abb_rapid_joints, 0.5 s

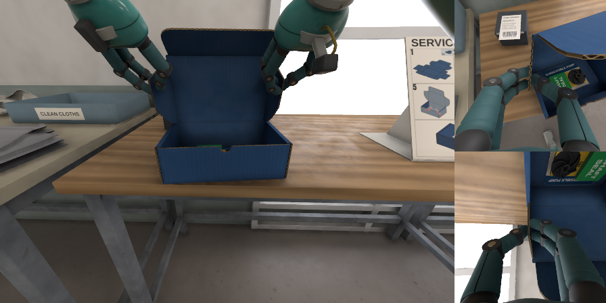R joints 67 37 -29 126 26 -107 -38, 550 -110 169, 71 6 -70, -11 99 -2, 0, tips 0 -9 145, 12 6 146, -12 7 146. L joints 138 67 -119 130 -133 53 2, 542 128 170, 68 -14 -72, -30 -95 -10, 0, tips 0 7 145, 12 -7 146, -12 -8 146. Torso joints 416. Base. Head -1 26. Camera 192 -1 197, 90 -1 -44, -2 -100 0
T_ROB_R: MoveAbsJ [67.5,37.1,-29.2,126.1,25.8,-107.0,-38.1], vmax, fine, tool0;
T_ROB_R: g_MoveTo 0.0;
T_ROB_R: Set_thumb [0.0,-8.7,145.0];
T_ROB_R: Set_index [11.5,5.9,145.7];
T_ROB_R: Set_middle [-11.5,6.9,146.1];
T_ROB_L: MoveAbsJ [138.2,67.0,-119.2,129.8,-132.9,52.9,2.3], vmax, fine, tool0;
T_ROB_L: g_MoveTo 0.0;
T_ROB_L: Set_thumb [0.0,7.3,144.7];
T_ROB_L: Set_index [11.5,-7.3,146.2];
T_ROB_L: Set_middle [-11.5,-7.9,146.2];
Set_torso [415.7];
Set_base [0.0,0.0,0.0];
Set_head [-0.9,25.9];

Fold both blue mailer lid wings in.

T_ROB_R: MoveAbsJ [64.6,37.2,-42.7,131.4,5.9,-106.1,-20.3], vmax, fine, tool0;
T_ROB_R: g_MoveTo 0.2;
T_ROB_R: Set_thumb [0.0,4.9,138.8];
T_ROB_R: Set_index [11.5,-2.7,141.5];
T_ROB_R: Set_middle [-11.5,-3.5,141.6];
T_ROB_L: MoveAbsJ [134.7,49.3,-114.9,128.8,-132.9,78.2,41.2], vmax, fine, tool0;
T_ROB_L: Set_thumb [0.0,-5.5,138.4];
T_ROB_L: Set_index [11.5,3.6,141.5];
T_ROB_L: Set_middle [-11.5,2.9,141.8];
Set_torso [416.7];
